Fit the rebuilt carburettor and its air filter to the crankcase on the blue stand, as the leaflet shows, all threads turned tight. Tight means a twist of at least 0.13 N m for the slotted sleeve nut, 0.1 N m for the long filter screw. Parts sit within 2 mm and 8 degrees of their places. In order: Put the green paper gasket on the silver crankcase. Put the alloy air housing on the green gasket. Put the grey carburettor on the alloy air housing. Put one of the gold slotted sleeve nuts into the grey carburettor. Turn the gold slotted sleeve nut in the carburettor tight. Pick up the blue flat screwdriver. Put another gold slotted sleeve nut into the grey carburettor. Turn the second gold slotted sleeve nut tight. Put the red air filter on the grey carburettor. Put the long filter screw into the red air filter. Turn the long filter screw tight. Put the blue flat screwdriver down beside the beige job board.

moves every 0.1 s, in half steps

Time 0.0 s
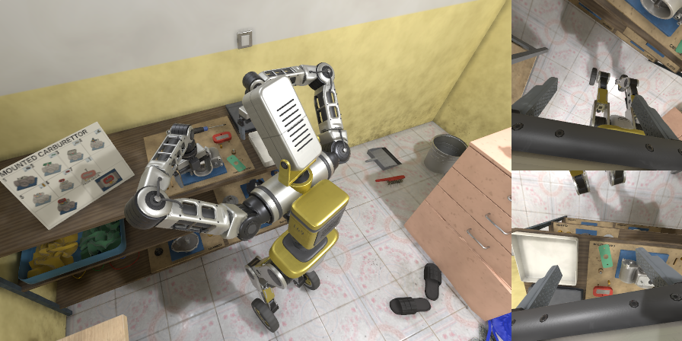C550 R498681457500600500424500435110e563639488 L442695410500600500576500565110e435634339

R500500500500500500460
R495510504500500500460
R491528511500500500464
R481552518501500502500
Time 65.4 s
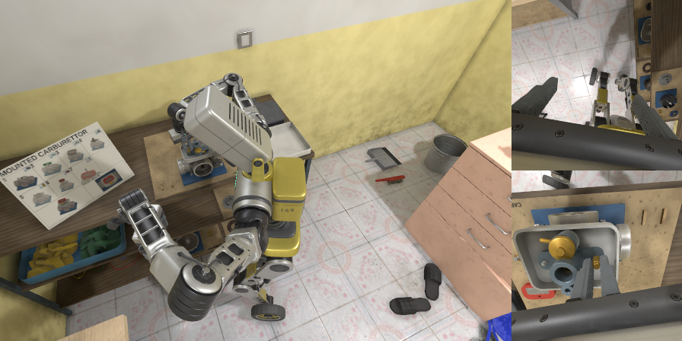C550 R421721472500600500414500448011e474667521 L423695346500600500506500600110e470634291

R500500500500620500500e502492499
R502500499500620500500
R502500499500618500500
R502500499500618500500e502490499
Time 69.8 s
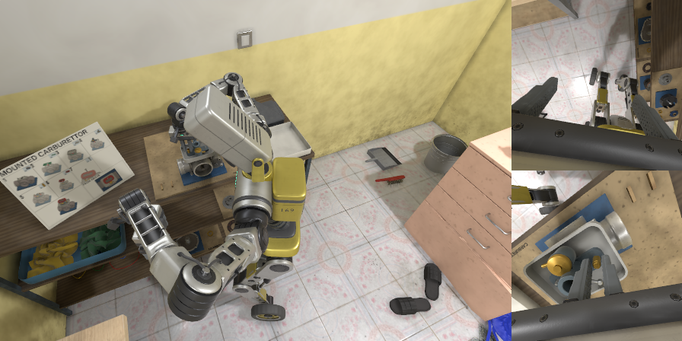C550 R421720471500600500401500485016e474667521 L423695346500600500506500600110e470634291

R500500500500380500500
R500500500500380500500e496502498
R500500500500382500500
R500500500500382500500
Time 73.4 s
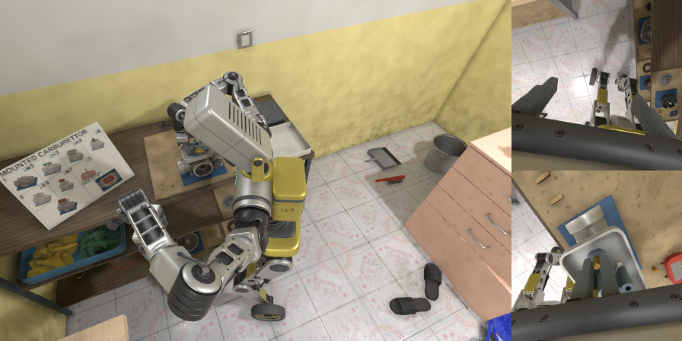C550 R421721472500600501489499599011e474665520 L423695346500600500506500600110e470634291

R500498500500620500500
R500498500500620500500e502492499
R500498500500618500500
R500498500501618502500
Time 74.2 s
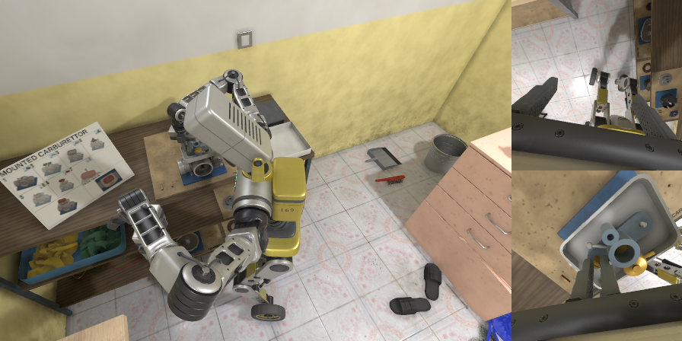C550 R421721472500600500598500478012e475662520 L423695346500600500506500600110e470634291

R502498499500570500500
R500498500500526500500
hold
hold
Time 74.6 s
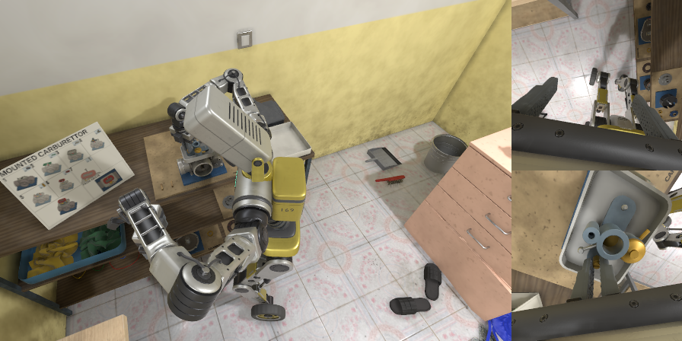C550 R421721472500600500586500449011e475662520 L423695346500600500506500600110e470634291

hold
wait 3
R500498500500500500510
R500498500500500500505
hold
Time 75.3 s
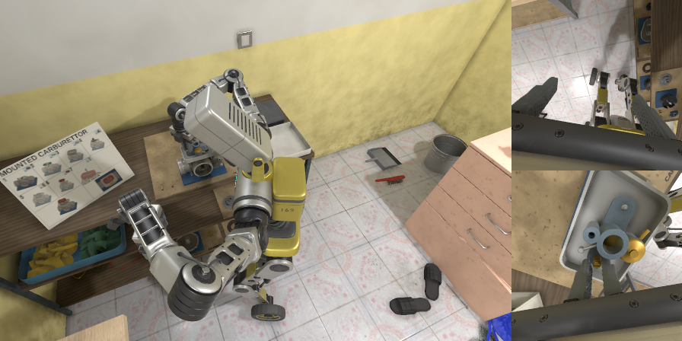C550 R421720472500600500586500449016e475661520 L423695346500600500506500600110e470634291

hold
R500490500
R500472500
R501450504502494499500
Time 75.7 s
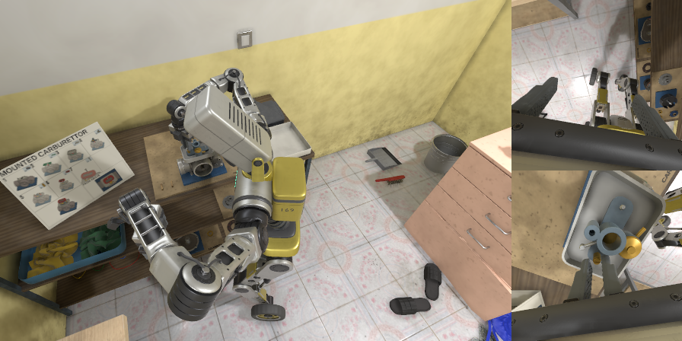C550 R421718472500600500586500449016e475661519 L423695346500600500506500600110e470634291

R500432513502482496500
R497440537502464490500
R491470570502446487500e511500504
R489502593500430484500
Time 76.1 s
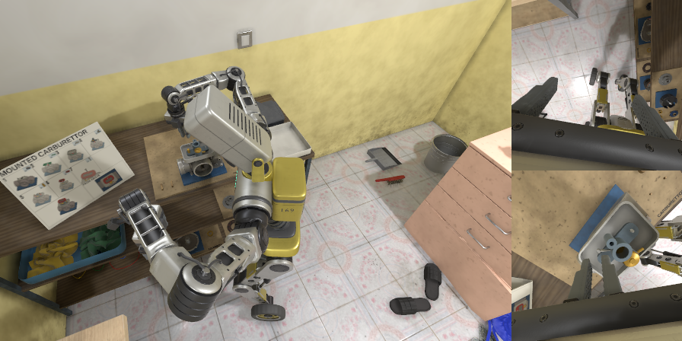C550 R420707483507600502598494479016e477659519 L423695346500600500506500600110e470634291

R491526601499416480500
R492540599498408479500
R491546591493406477500
R493550587491408474500e485512497
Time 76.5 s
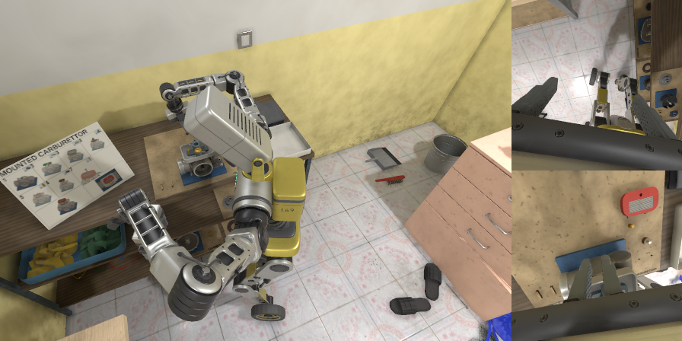C550 R418715503521598507587478545016e476664521 L423695346500600500506500600110e470634291

R493552585488408473500e481512495
R493552582485408473500e474514493
R493556582481410471500e468514490
R491560583477410470500e462518485
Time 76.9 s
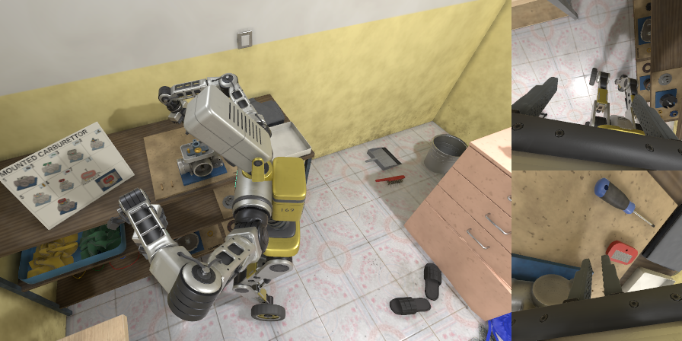C550 R417726521535593513533475591016e471667519 L423695346500600500506500600110e470634291

R491564586474412469500e453524482
R491566586473420471500
R491570583474430472500
R491564567480446480500
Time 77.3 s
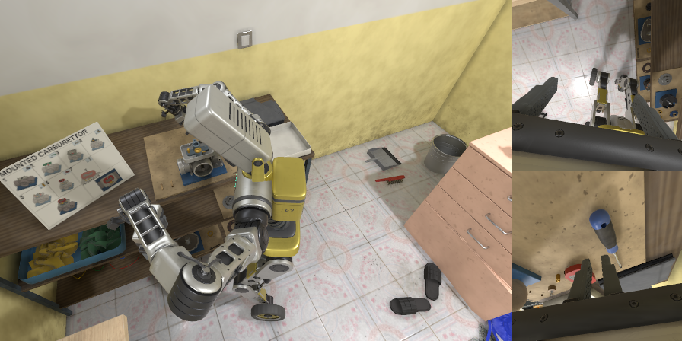C550 R415741539546587517476494597016e459674514 L423695346500600500506500600110e470634291

R493548545487464488500
R495530525494480492500
R498514510
hold
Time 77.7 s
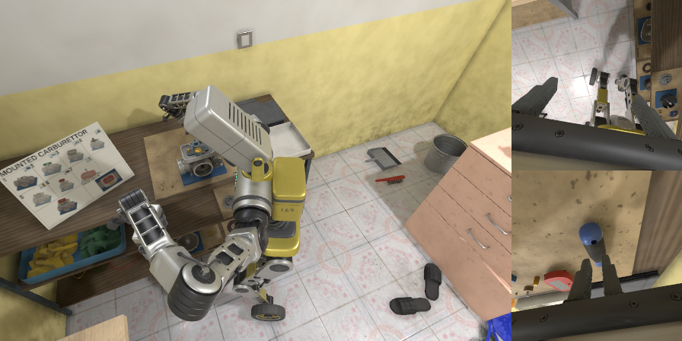C550 R415746544548586519464500593016e454680510 L423695346500600500506500600110e470634291

hold
hold
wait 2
R498502501
hold
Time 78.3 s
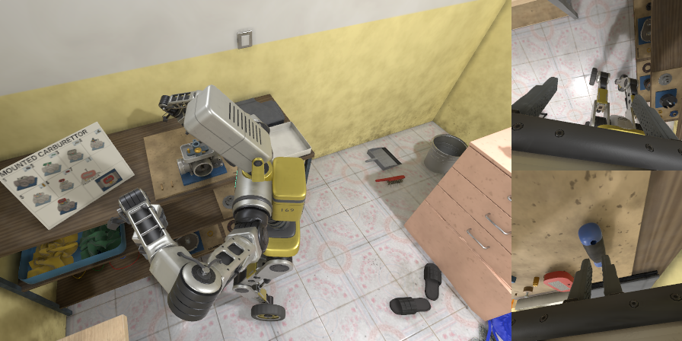C550 R415746544548586519464499593016e454680510 L423695346500600500506500600110e470634291

hold
hold
R500500500498500501534
hold
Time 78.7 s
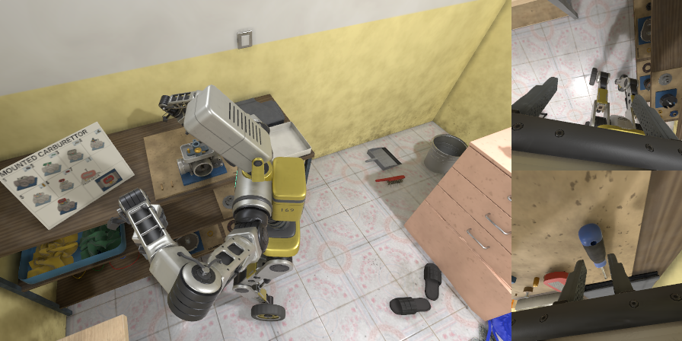C550 R414746544548586519464500593047e454680510 L423695346500600500506500600110e470634291

R500500500500500500500
hold
R502502499
R507512502
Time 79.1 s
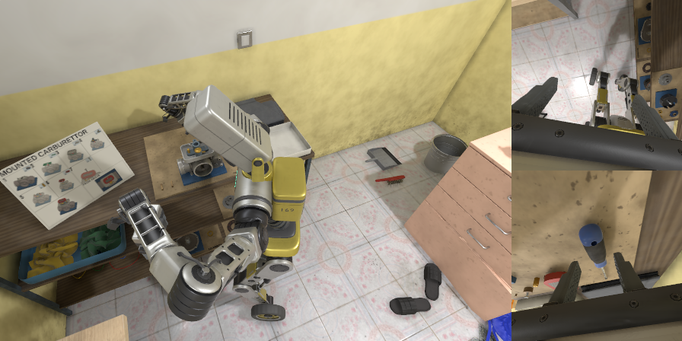C550 R415747544548586519464500593050e454680511 L423695346500600500506500600110e470634291

R515524506
R519534507
R521536509498500501500
R519532507
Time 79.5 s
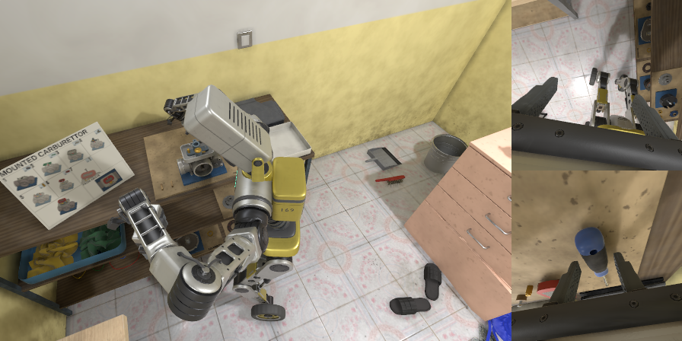C550 R418753545548586518464500593050e456682513 L423695346500600500506500600110e470634291

R512522505
R507512502
hold
hold
hold
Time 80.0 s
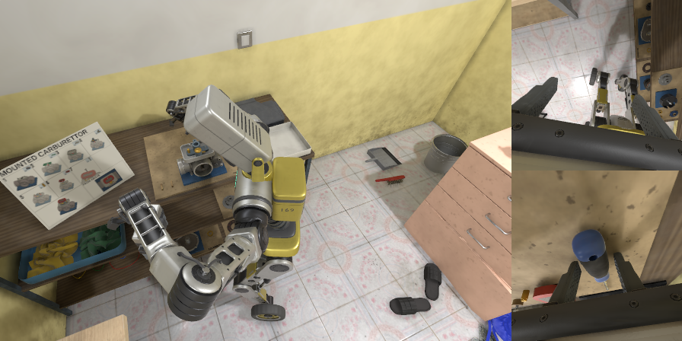C550 R420756546547586518464500593050e458683514 L423695346500600500506500600110e470634291

R500500500500500500460
R500500500500500500460
R500500500500500500460
R500500500500500500490
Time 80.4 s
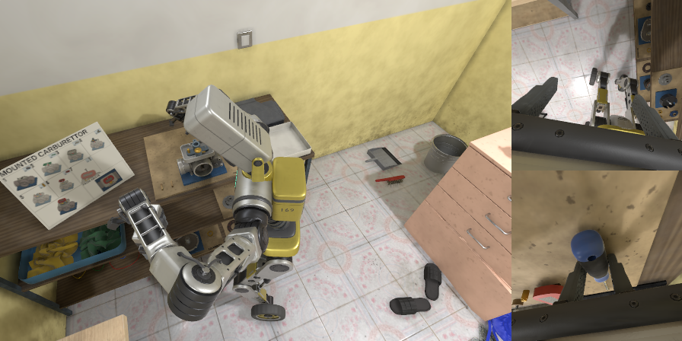C550 R420756546547586518464500593032e458683514 L423695346500600500506500600110e470634291

R500490500500500500490
R500476500500500500490
R500454494494496502500
R501430483481488505500
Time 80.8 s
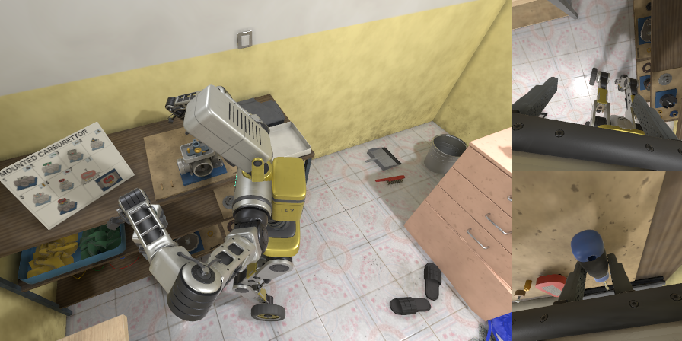C550 R420749545545588516461503592032e460680515 L423695346500600500506500600110e470634291

R501412467468480511500
R503406451457472518500
R504406436453466522500
R505410428451464526500
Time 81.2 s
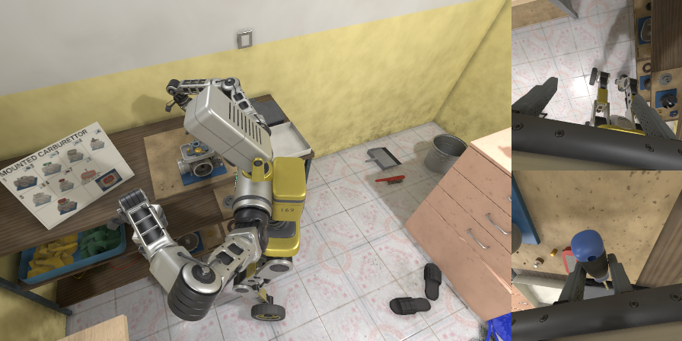C550 R421729534530595496440523577032e473673521 L423695346500600500506500600110e470634291

R505414425454466526500
R507420424460468524500
R507434434470476520500
R506452451480486514500
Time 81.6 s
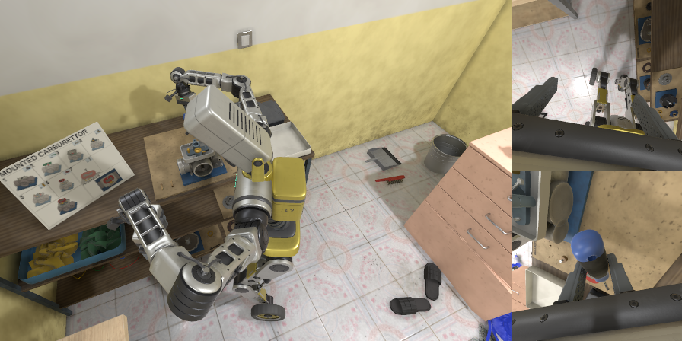C550 R422713519516596476421528555032e483672525 L423695346500600500506500600110e470634291

R502472472490492506500
R500488487
hold
R500500500
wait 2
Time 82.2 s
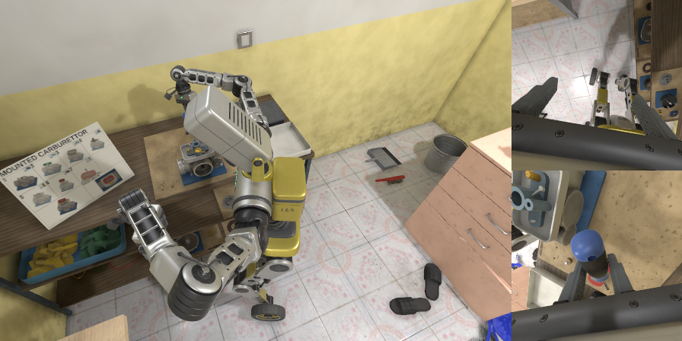C550 R422711516516595473420528552032e484672525 L423695346500600500506500600110e470634291

hold
B500500496
B500500489
B500500480
B500500472
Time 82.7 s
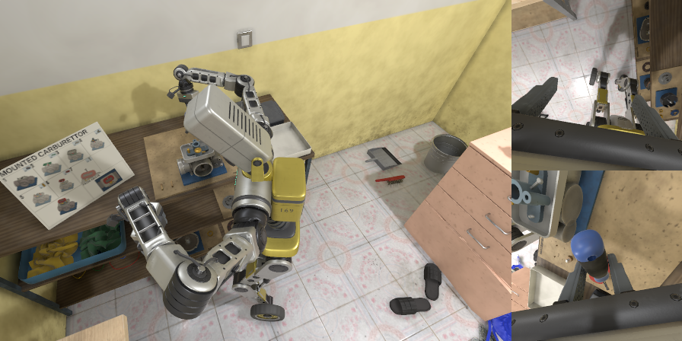C550 R426711519515595473421528555032e488672526 L421695349500600500509500600110e466634293

R501500502 B500500464
B500500457
L500500503 B500500450
B500500444
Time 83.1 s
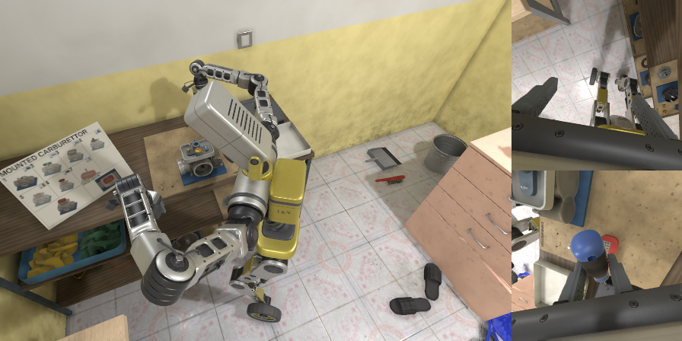C550 R443711529511595471429528565032e505672527 L416695361500600500521500598110e453634299

B500500438
R503500500 B500500433
B500500429
B500500425
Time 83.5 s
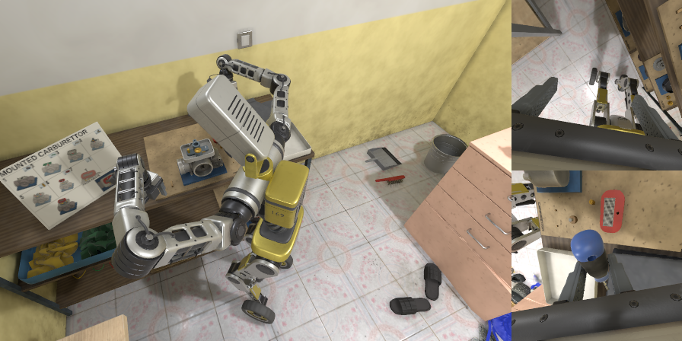C550 R467711539506595470441528576032e532673526 L411695378500600500538500592110e435634313

B500500422
B500500420
L500500500 B500500418
B500500418
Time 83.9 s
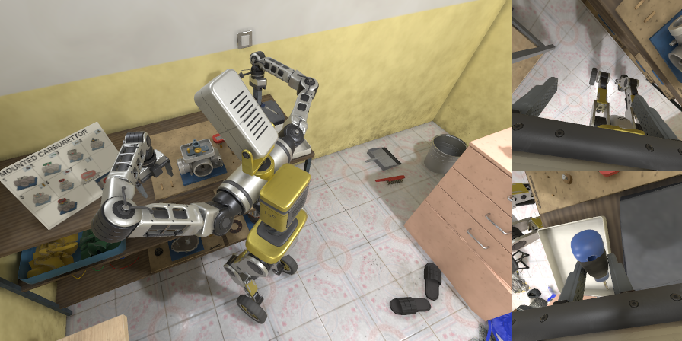C550 R507711545498595469464528589032e562673517 L410695405500600500562500579110e417634334

B500500418
B500500420
B500500422
B500500424
